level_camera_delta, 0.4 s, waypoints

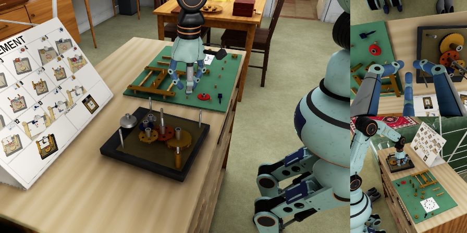R 32 383 641, -1 100 0, -83 -1 -56, 24, tips 0 -20 146, 17 10 147, -17 10 146. Base. Camera 500, -1 61 79, 100 1 0

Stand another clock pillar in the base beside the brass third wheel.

R519521647500532500499t500501500i500500500m500500500 B500500500
